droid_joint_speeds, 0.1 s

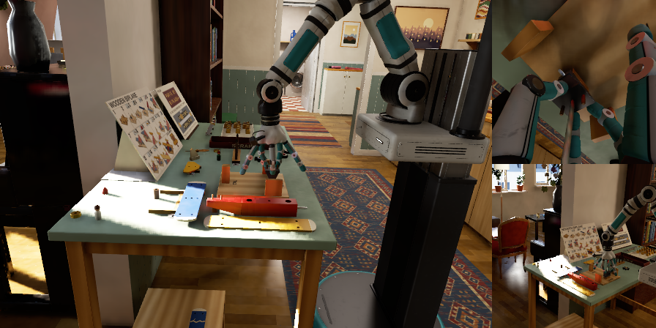R joints -10 27 119 1 40 100, 485 77 70, -10 0 -99, -2 -100 0, 37, tips 0 -27 147, 98 -32 141, 16 21 147, -16 21 147, -98 -32 141. Torso joints 709. Base. Camera 591 1127 455, -2 -94 -34, -100 0 4

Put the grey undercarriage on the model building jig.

[0.00, 0.00, 0.00, 0.00, 0.00, 0.00, 0.74, 0.000, -0.011, 0.003, 0.000, 0.000, 0.000, 0.015, 0.006, 0.001, -0.016, 0.008, 0.003, 0.000, 0.000, 0.000, 0.000, 0.000, 0.000, 0.00]
